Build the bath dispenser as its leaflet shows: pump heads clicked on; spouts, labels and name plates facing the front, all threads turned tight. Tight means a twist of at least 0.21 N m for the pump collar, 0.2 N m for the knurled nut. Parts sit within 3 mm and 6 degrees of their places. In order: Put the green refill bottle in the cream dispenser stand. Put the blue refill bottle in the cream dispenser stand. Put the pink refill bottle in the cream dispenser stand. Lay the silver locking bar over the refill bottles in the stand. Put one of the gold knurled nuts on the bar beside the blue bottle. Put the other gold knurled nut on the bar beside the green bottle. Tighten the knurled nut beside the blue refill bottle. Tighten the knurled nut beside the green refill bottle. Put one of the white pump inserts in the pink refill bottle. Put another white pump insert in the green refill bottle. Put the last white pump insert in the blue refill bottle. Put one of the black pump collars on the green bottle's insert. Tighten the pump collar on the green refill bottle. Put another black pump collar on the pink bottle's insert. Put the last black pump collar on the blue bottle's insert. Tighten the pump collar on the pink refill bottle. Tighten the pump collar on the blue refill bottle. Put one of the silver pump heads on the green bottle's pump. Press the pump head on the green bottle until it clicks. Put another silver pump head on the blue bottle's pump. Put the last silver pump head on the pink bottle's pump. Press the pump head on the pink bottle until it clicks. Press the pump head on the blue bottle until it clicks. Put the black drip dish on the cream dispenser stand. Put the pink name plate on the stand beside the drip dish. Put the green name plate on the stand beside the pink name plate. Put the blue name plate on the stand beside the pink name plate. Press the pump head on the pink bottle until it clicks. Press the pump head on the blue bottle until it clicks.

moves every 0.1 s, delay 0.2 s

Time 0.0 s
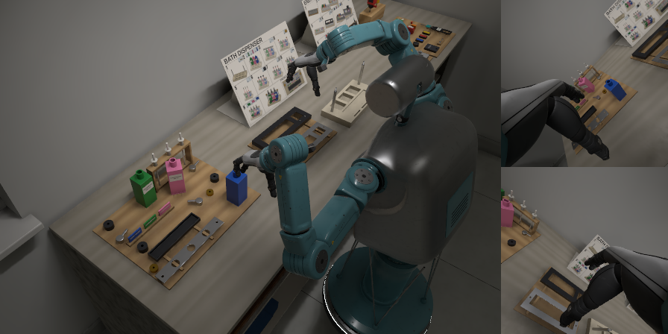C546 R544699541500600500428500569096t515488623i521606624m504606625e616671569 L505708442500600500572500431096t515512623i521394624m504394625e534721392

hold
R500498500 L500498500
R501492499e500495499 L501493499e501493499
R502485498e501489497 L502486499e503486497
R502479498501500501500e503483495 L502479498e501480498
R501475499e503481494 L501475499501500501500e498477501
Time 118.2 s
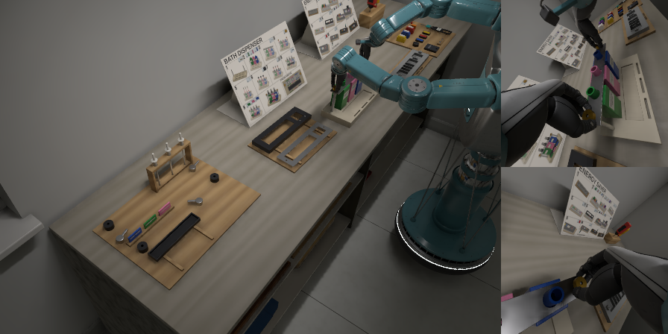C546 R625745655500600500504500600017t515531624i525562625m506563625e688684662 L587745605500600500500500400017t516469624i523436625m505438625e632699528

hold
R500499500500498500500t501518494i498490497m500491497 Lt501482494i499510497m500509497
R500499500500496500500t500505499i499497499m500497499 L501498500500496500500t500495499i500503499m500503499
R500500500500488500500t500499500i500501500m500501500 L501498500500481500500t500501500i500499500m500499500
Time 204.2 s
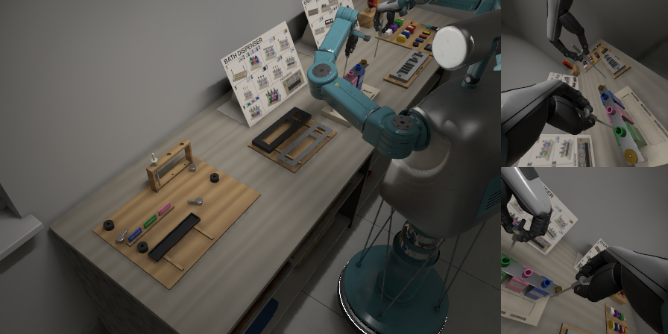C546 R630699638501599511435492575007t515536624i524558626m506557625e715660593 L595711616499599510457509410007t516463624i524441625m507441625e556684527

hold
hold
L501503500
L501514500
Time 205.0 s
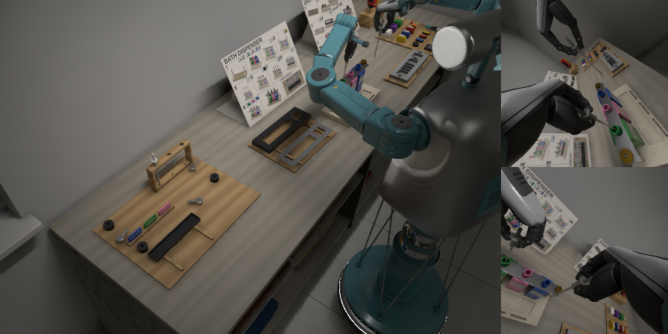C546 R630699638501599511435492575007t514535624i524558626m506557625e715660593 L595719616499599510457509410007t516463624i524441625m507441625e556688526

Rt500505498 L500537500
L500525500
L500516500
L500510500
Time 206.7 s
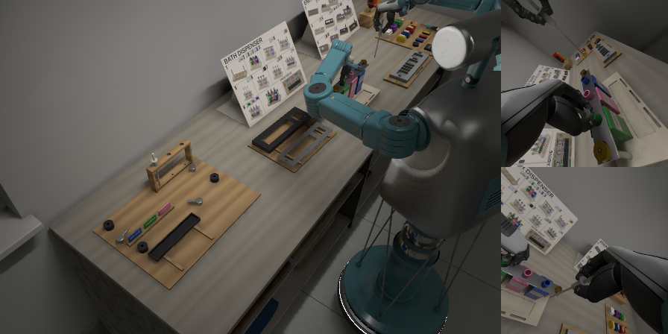C546 R630699638501599511435492575007t514535624i524558626m506557625e715660593 L595741616499599510457509410013t515466624i524438625m507438625e555700524

Lt500504500
R498500499
R490501496500499500500
R480502493500498500500 L500498500
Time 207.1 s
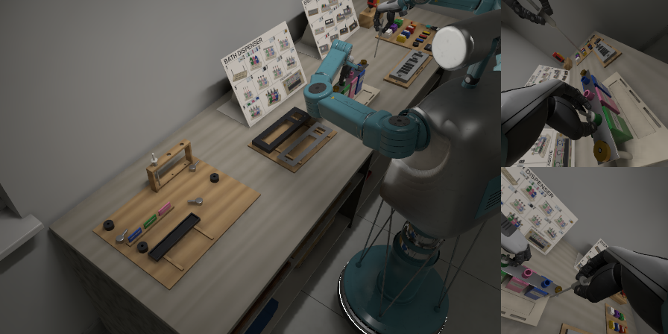C546 R630699638501599511435492575007t514535624i524558626m506557625e715660593 L595741616499599510457509410026t515473624i524432625m507432625e555700524

R469504489500497500500 L500487500
R461506486500496500500 L499473499
R460511485500495500500 L496461498500498500500
R464517486500495500500 L490457495499495500500
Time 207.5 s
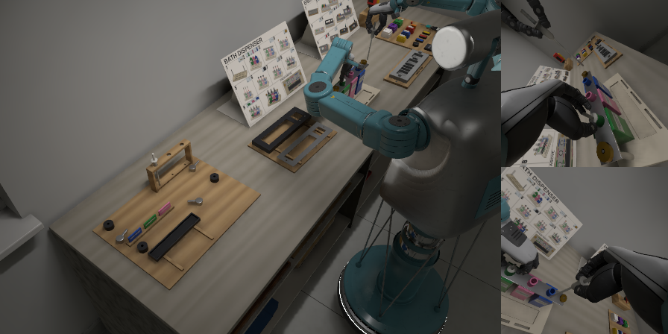C546 R620700635501599511432493573007t514535624i524558626m506557625e708660594 L595737616499599510457509410027t515474624i524432625m507432625e555699525

R476521491 L476467488498490500500e484479489
R489522496501498500500 L461482480497486500500e475486479
R497515499 L452495476497485499500e472495474
R500507500 L451501476497485499500e473500471
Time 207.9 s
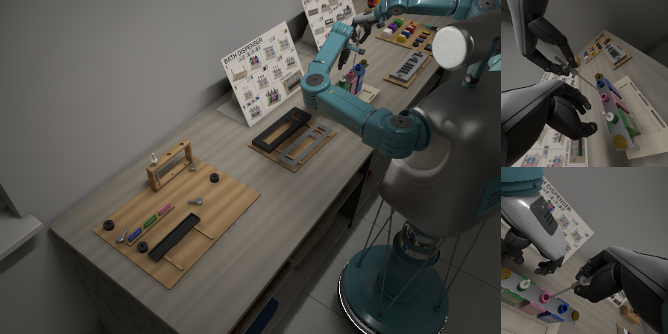C546 R607708630501599511428493569007t514535624i524558626m506557625e696662594 L588723612498600508466507406027t515474624i524432625m507432625e552691523

L452506476497485499500
L452508477497485499500
R500500500t501505499i499496499 L452509477498485499500
L454509477498486499500
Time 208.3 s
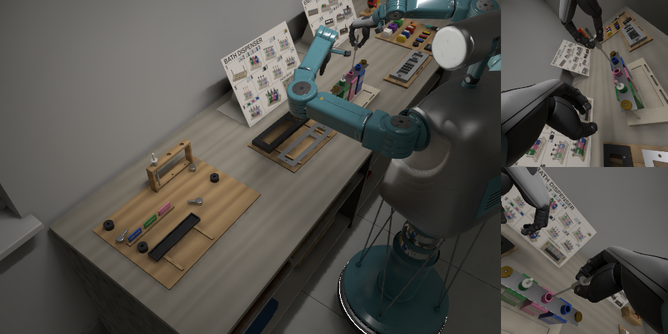C546 R606711630501599511427493568007t514535624i524558626m506557625e696664595 L567723602498600504488504401027t515474624i524432625m507432625e540690511

L461509480498488499500
Rt501504499i500497499m501498499 L470507485498490499500
L484504492
L495502498e498496496
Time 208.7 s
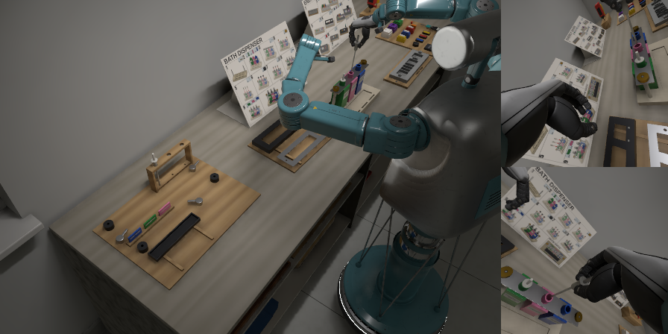C546 R606711630501599512427492568007t514535624i524557626m506556625e696664595 L549727593499600501508501400027t515474624i524432625m507432625e533692500

Rt500505499 L500500500500500500500e500497501
Le500499500
L500500500
hold
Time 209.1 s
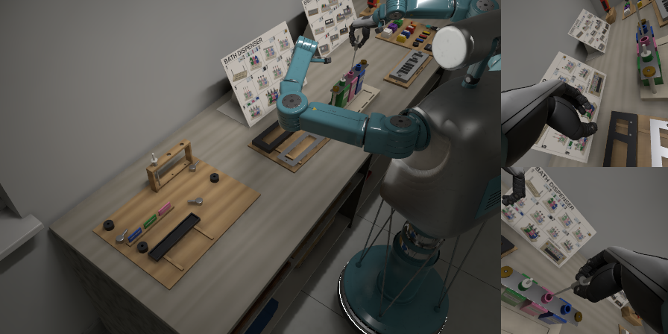C546 R606711630501599512427492568007t515535624i524557625m507556625e696664595 L546728592500600500511500401027t515474624i524432625m507432625e531692498

R500501500
R500503500
R500514500
R500527500
R500541500
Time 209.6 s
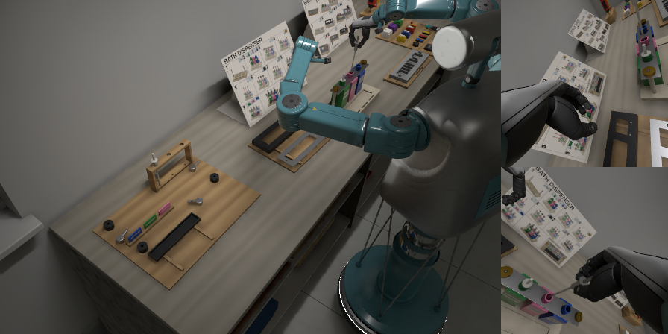C546 R606711630501599512427492568007t515535624i524557625m507557625e696664595 L546728592500600500511500401027t515474624i524432625m507432625e531692498

R500548500
R500545500e498517503
R500537500
R500525499
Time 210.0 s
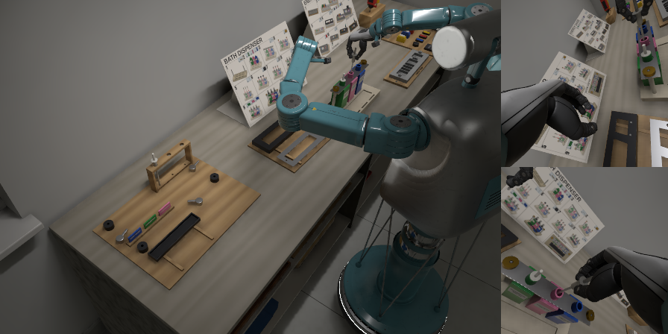C546 R606727630501599511428493569007t515535624i524557625m507557625e696671597 L546728592500600500511500401027t515474624i524432625m507432625e531692498

R500516500
R500510500
R500510500
R500506500
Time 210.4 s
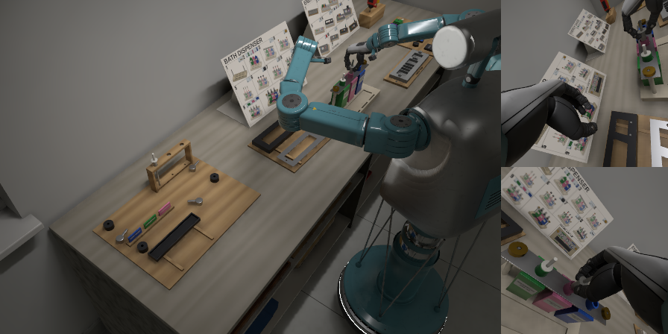C546 R606739630501599512427492568007t515535624i524557625m507557625e695676597 L546728592500600500511500401027t515474624i524432625m507432625e531692498

hold
hold
Rt501503499i499498499m500499500
Rt500501500i500499500
Rt500499500i500501500m500501500
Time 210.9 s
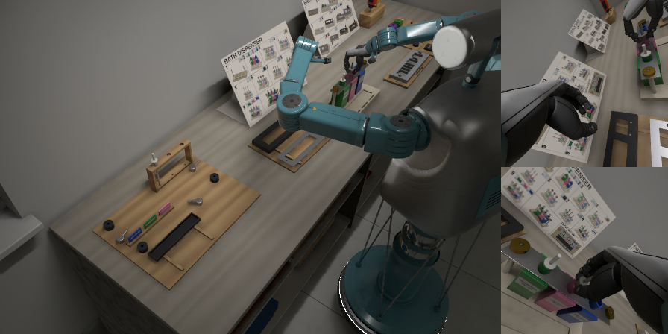C546 R606741630501599512427492568007t515535624i524557625m507557625e694677597 L546728592500600500511500401027t515474624i524432625m507432625e531692498

Rt500499500i500501500
Rt500498500i500502500m500502500
Rt500497500i500503500m500503500
Rt500494500i500506500m500508500
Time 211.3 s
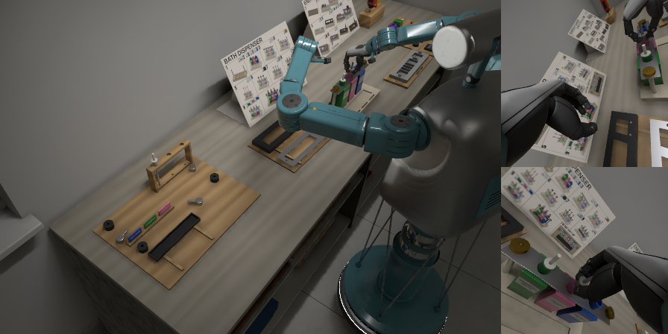C546 R606741630501599512427492568009t515534625i524558626m507557626e694677597 L546728592500600500511500401027t515474624i524432625m507432625e531692498

Rt500489500i500509500m500511500
Rt501493500m500508500
Rt501497500
Ri499501500
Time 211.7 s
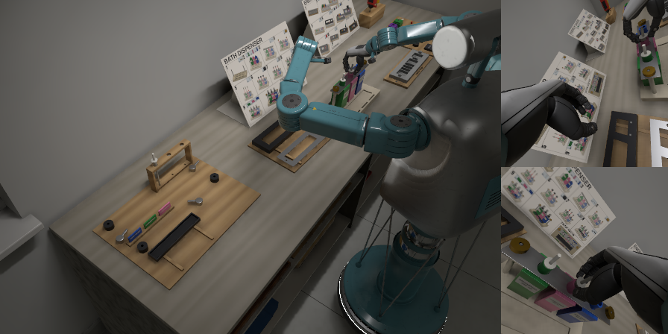C546 R606741630501599512427493568022t514528625i524564626m507565625e694677597 L546728592500600500511500401027t515474624i524432625m507432625e531692498

Rt500501500
hold
hold
R500498500
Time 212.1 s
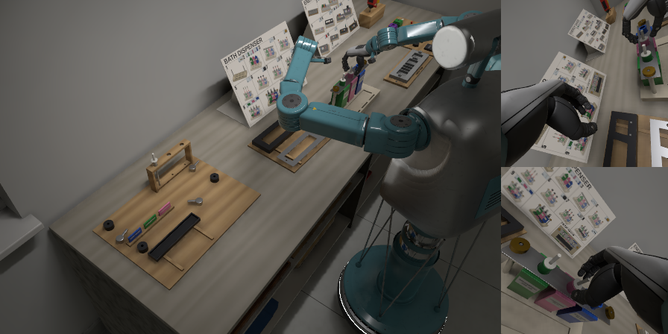C546 R606741630501599512427493568029t515525625i524568626m507568626e694677597 L546728592500600500511500401027t515474624i524432625m507432625e531692498

R500489500
R500477500
R500465500499501500500
R503458501
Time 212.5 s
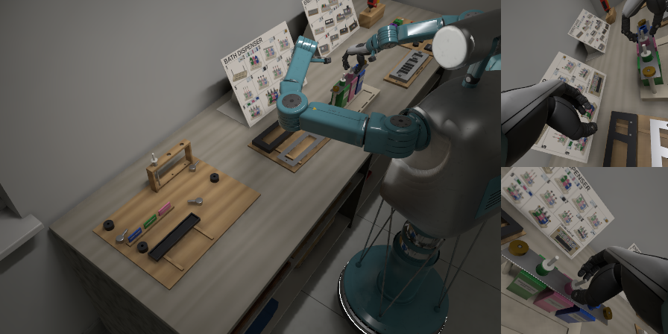C546 R606738631501599512427492568028t515525625i523568626m507568626e695677597 L546728592500600500511500401027t515474624i524432625m507432625e531692498

R516462507497503500500
R529473512495504500500
R538488515494504500500
R541499516494505501500
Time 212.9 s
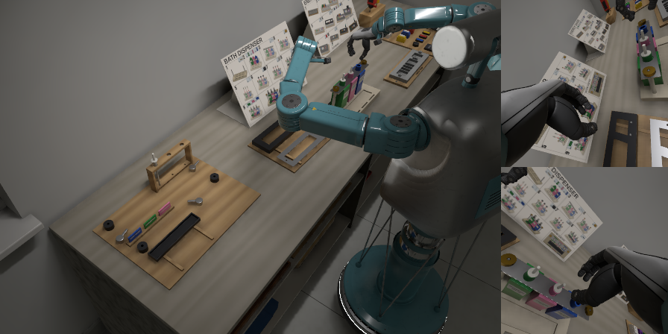C546 R611722632501600508430494571028t515525625i523568626m507569626e698669596 L546728592500600500511500401027t515474624i524432625m507432625e531692498

R536505514495504501500
R527507510497503500500
R514505505
R505502502
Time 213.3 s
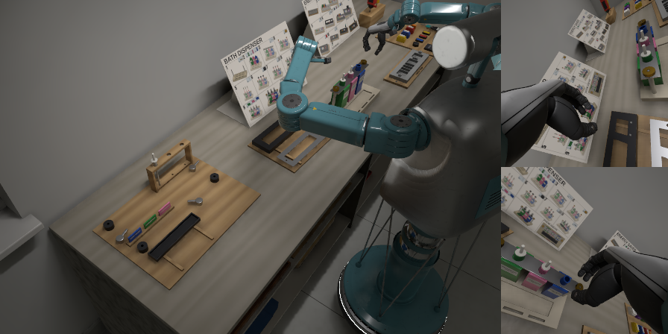C546 R627722638500600501434499575028t515525625i523568626m507569626e711670596 L546728592500600500511500401027t515474624i524432625m507432625e531692498

hold
hold
B500501501
B499507506
R499500500 B498518517
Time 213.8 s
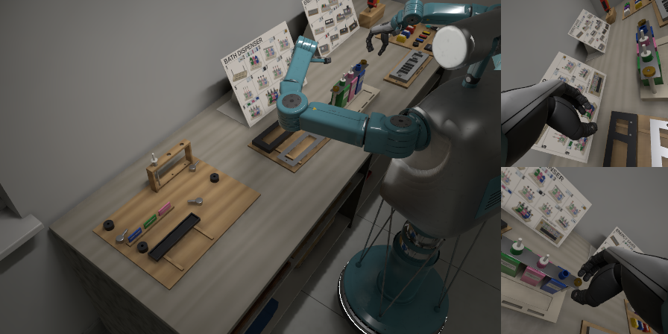C546 R629723638500600500435500576028t515525625i523568626m507569626e714671596 L546728592500600500511500401027t515474624i524432625m507432625e531692498

B496531530
B493543541
B491552549
R499499498500500500500 B491557555
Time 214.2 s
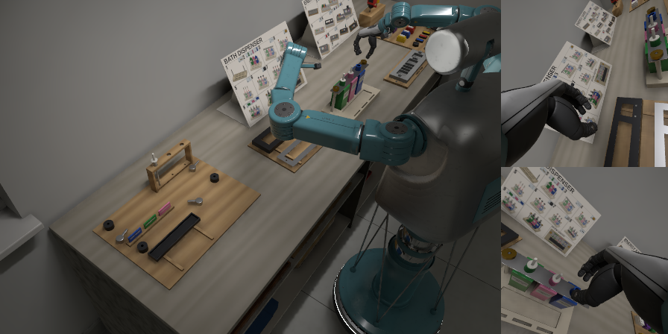C546 R611723630500600500430500571028t515525625i523568626m507569626e702671594 L531728578499600500518500402027t515474624i524432625m507432625e525692487

R500499499 B490560558
B490561558
B490558556
B491552551
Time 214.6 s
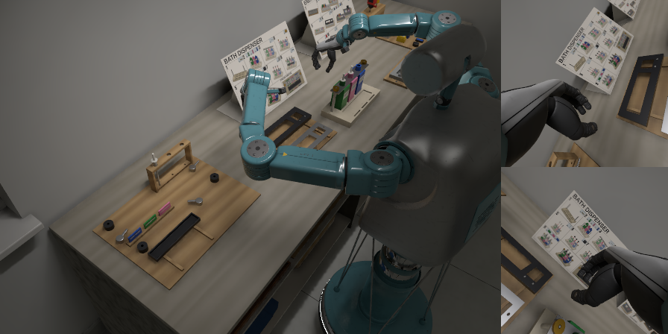C546 R565723602500600500419500558028t515525625i523568626m507569626e663671583 L496728538499600500534500406027t515474624i524432625m507432625e506692448

B493544544
B495534534
B497523522
B498511510
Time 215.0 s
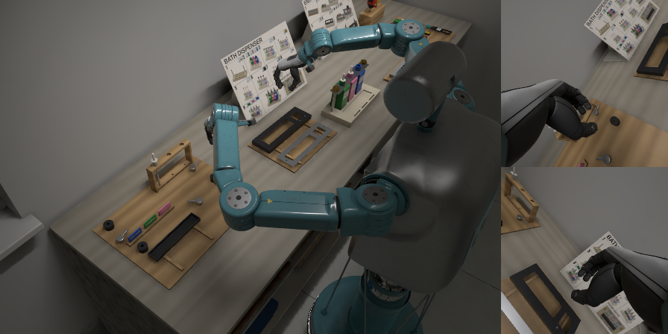C546 R531723572500600500411500545028t515525625i523568626m507569626e628671567 L472728498500600501548501412027t515474624i524432625m507432625e495692409

B501506507
B505513514
B509526526
B513539538
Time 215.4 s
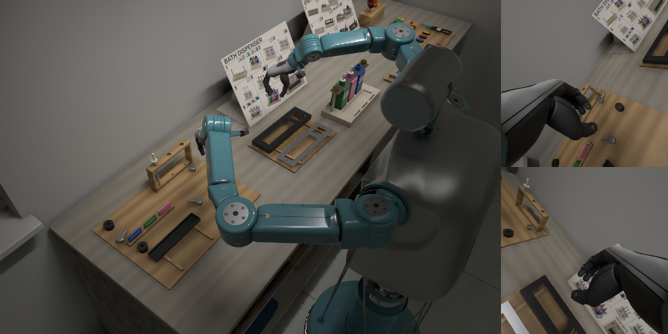C546 R523723565500600500409500542028t515525625i523568626m507569626e618671561 L467727488499600500551501414027t515474624i524432625m507432625e492692397

B515549547
B517555553
B517558557
B517559558
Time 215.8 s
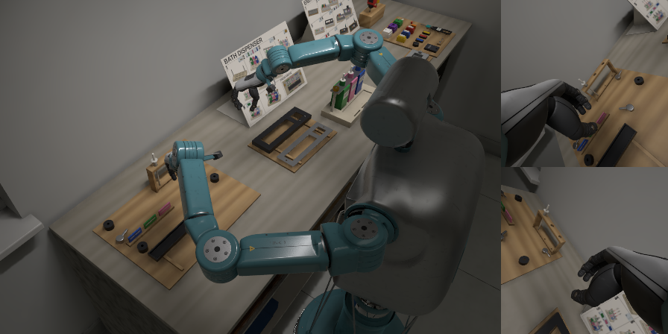C546 R492723540500600500405500530028t515525625i523568626m507569626e591671551 L445728457499600500561500421027t515474624i524432625m507432625e484692374

B517558557
B516553553
B514546546
B512537537
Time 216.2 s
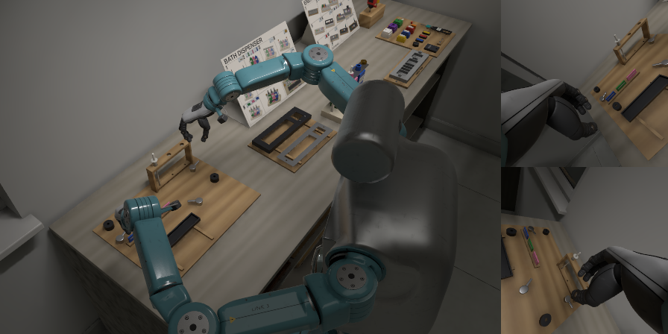C546 R453723499500600500401500513028t515525625i523568626m507569626e550671528 L422728409499600500574501433027t515474624i524432625m507432625e475692334

B508526526
B504514514
hold
hold
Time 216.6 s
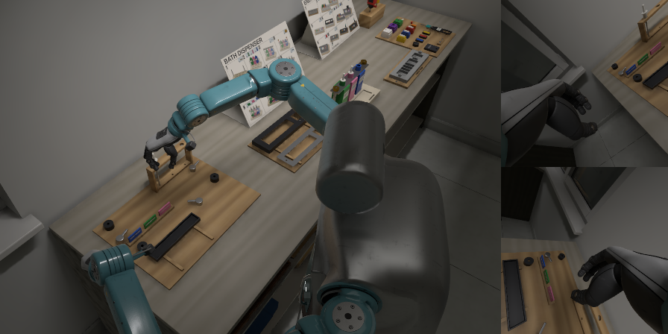C546 R435723472500600500400500503028t515525625i523568626m507569626e524671508 L413728379500600500581501441027t515474624i524432625m507432625e473692307

hold
hold
hold
hold
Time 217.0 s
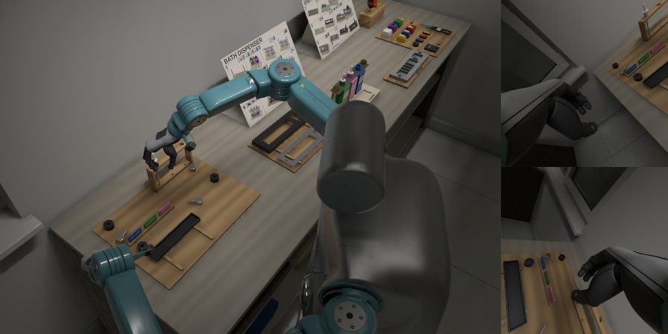C546 R435723472500600500400500503028t515525625i523568626m507569626e523671507 L414728380499600500581500441027t515474624i524432625m507432625e473692306

hold
R495501509500503500500i500501500
R490503520500507500500
R486505530500511500500
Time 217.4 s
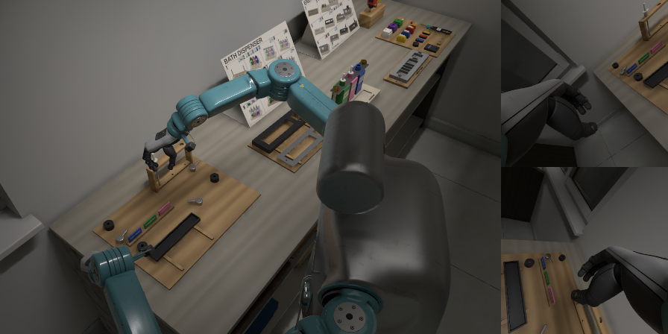C546 R435723472500600500400500503028t515525625i523568626m507569626e523671507 L414728379499600500581500441027t515474624i524432625m507432625e473692305

R482507537500513500500
R480508540500514500500
R480510541501515501500
R481514539501515501500
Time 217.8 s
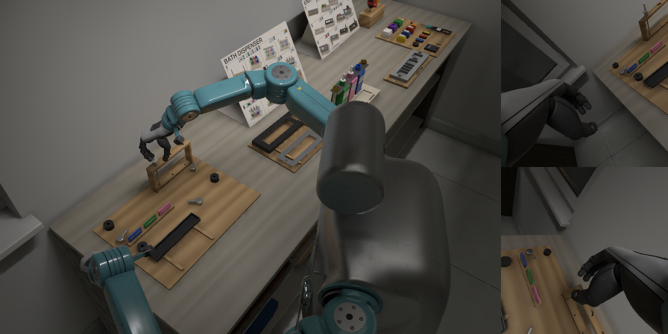C546 R428725486500600500402500519029t515525625i524569626m507569626e522673506 L414728379499600500581500441027t515474624i524432625m507432625e473692305

R483517535500514500500
R488520524500510500500
R494521512501506501500
R498514504
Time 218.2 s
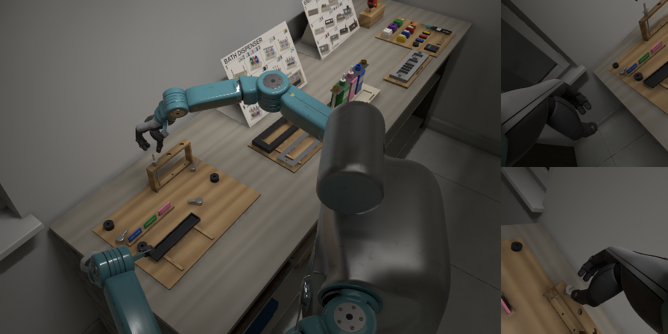C546 R421732502500600499408501539029t515525625i524569626m507569626e516677502 L413728379499600500581500441027t515474624i524432625m507432625e473692305

hold
hold
hold
R500512500
R501524500500500499500
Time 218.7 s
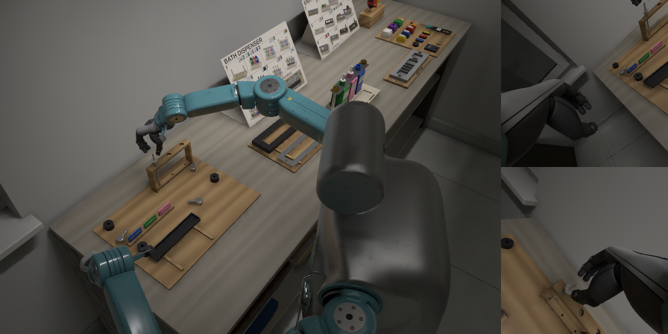C546 R420736504499600500409499542029t515525625i524569626m507569626e515680500 L414728379499600500581500441027t515474624i524432625m507432625e473692305

R501531500
R500528500
R500518499
hold
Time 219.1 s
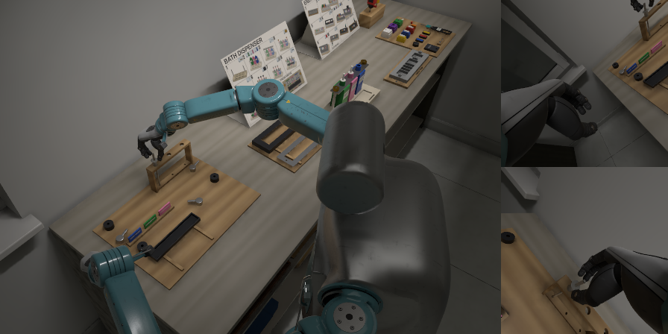C546 R420744504500600500409500542029t515525625i524569626m507569626e514684500 L413728379499600500581500441027t515474624i524432625m507432625e473692305

R500500500
hold
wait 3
R501499501
hold
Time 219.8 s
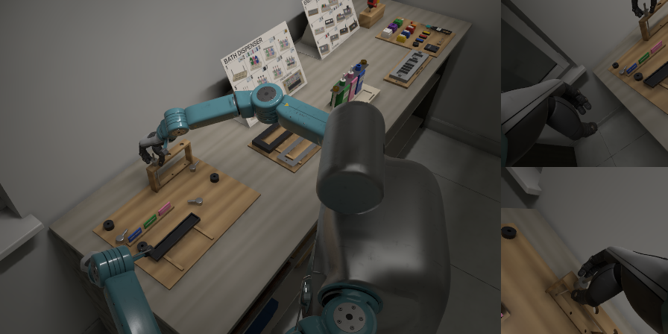C546 R420749503500600500409500542029t515525625i524569626m507569626e514686499 L413728379499600500581500441027t515474624i524432625m507432625e473692305

R500500501
hold
hold
Rt500506500i500494500m499494500
hold
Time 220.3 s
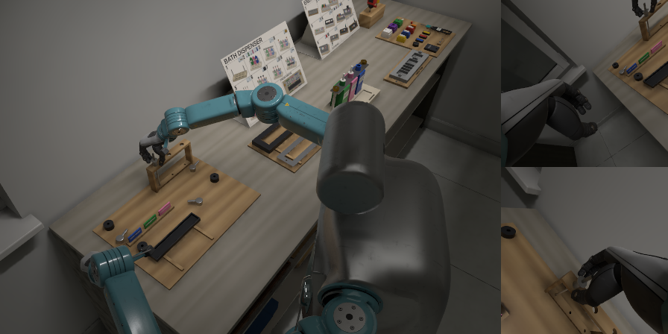C546 R420749504500600500409500542029t515525625i524569626m507569626e514686500 L413728379499600500581500441027t515474624i524432625m507432625e473692305

Ri500494500m500494500
Rt500505500i500494500m500494500
Rt500505500i500494500m500494500
Ri500494500m500494500
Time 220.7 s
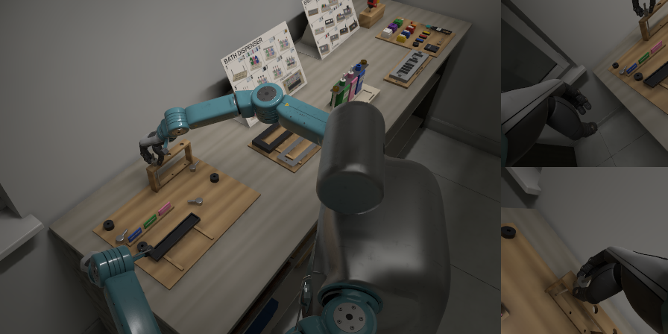C546 R420749504500600500409500542017t515531625i524563626m506562626e514686500 L413728379499600500581500441027t515474624i524432625m507432625e473692305

Ri500498500
Rt500504499i500497499m500499499
Rt501507497i499496498m500498498
Rt501505498i499497499m500499499
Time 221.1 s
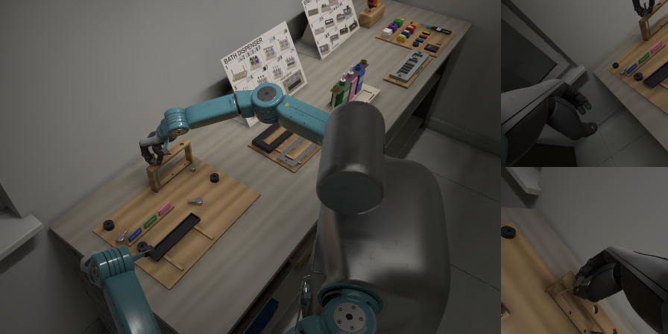C546 R420749504500600500409500542010t515533625i524559626m506557626e514686500 L413728379499600500581500441027t515474624i524432625m507432625e473692305

R500497500t501506498i499496499m500497499
R500492500
R500486500
R500481499
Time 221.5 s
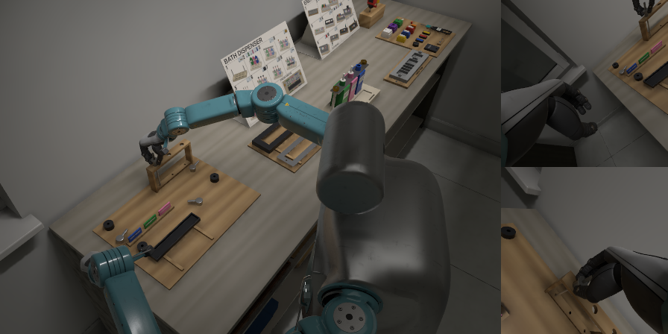C546 R420748504500600500409500542009t515534624i524558626m506557625e514686500 L413728379499600500581500441027t515474624i524432625m507432625e473692305

R500473499
R500461500
R501453500
R500449500
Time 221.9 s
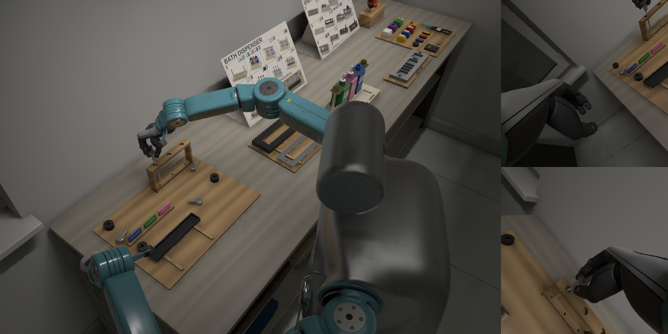C546 R420738504500600500409500542008t515534624i524558626m507556625e514682500 L413728379499600500581500441027t515474624i524432625m507432625e473692305

R501449496500498500500
R503451489500495500500e504475497
R507458478500491500500
R511468465500488500500
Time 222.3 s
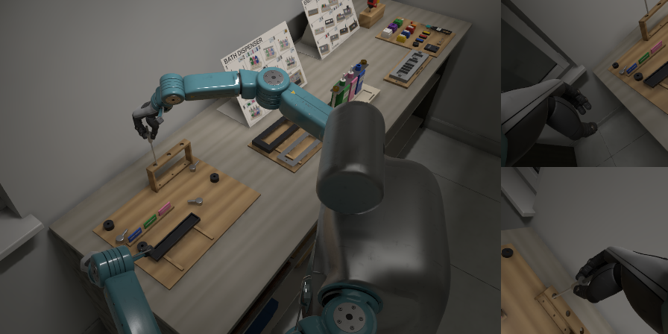C546 R420717503500600500408500540008t515534624i524558626m507556625e516673500 L413728379499600500581500441027t515474624i524432625m507432625e473692305

R514477457500487499500
R515483453500487500500
R516487452500487500500
R516489452499488500500
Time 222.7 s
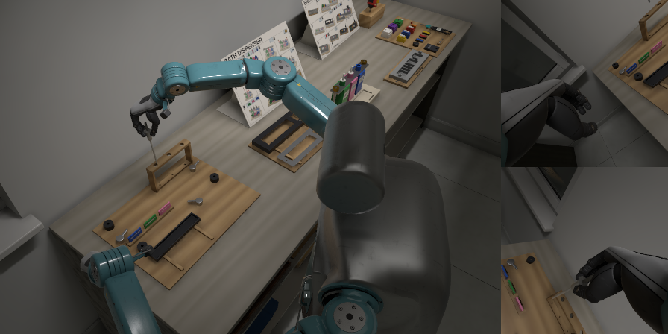C546 R425704487500600501403500524008t515534624i524558626m507556625e519665500 L413728379499600500581500441027t515474624i524432625m507432625e473692305

R514492456499489499500t501507499i500496499
R511495464499490499500
R507497476499493499500
R503499490
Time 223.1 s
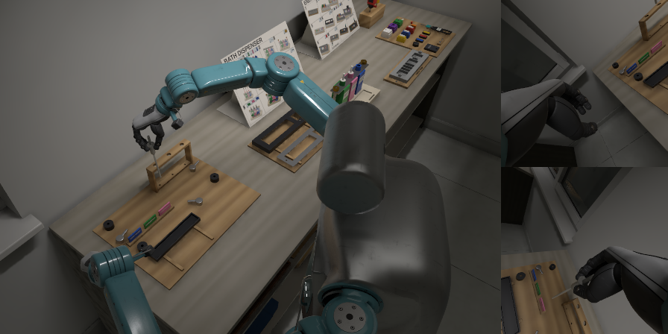C546 R431700468500600501400500507008t515535624i524558626m507556625e520662500 L414728379499600500581500441027t515474624i524432625m507432625e473692305

hold
hold
B499499499
R500500500 B497492494
B493480485
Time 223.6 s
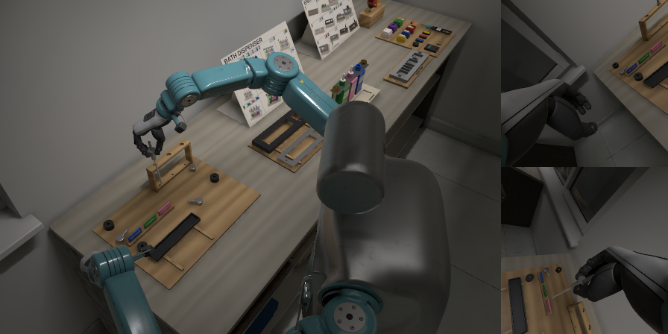C546 R432699463500600500400500503008t515535625i525558626m507557625e519661499 L413728379499600500581500441027t515474624i524432625m507432625e473692305

R501500503500500501500 B488466476
Rt501506498i498495498 B483455468
B480449463
B479448461
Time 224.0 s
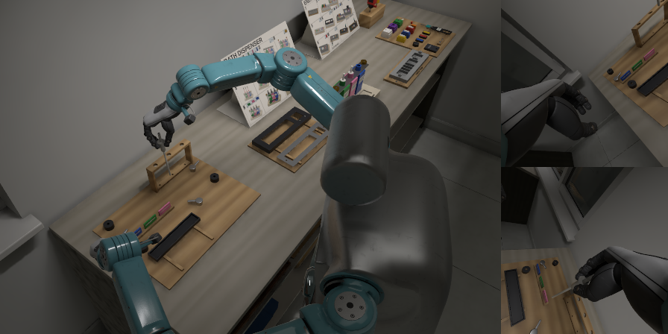C546 R440699476500600500400500507008t515535625i525558626m507557625e529661509 L418728393500600500578500438027t515474624i524432625m507432625e475692317

B481450463
B484457468
B487467476
B492481485
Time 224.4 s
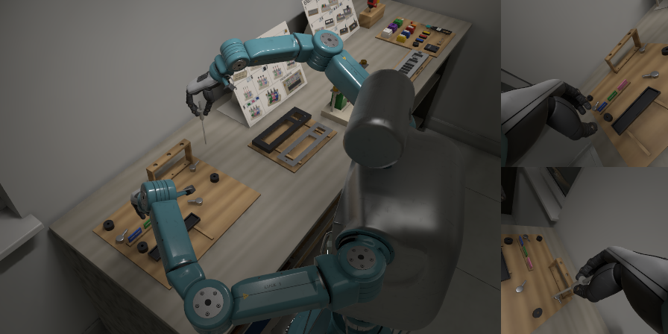C546 R466699512500600500402500518008t515535624i524558625m507556625e558661533 L434728432499600500571500429027t515474624i524432625m507432625e481692349

B497492494
Rt501507498 B500490493
B499477484
B497462474
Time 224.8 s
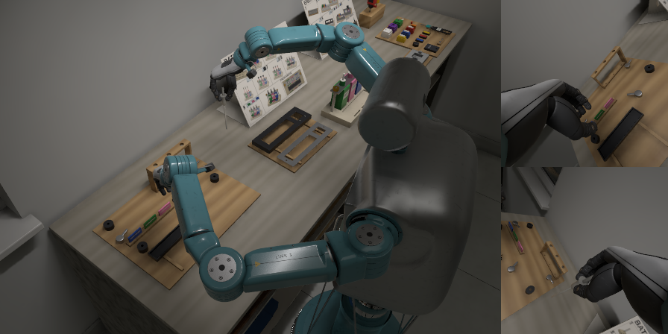C546 R479699526499600500403499523008t515535624i524558625m507556625e572661543 L443727448499600500567500426027t515474624i524432625m507432625e486691363

B495451466
B494444462
B493443461
B494447464
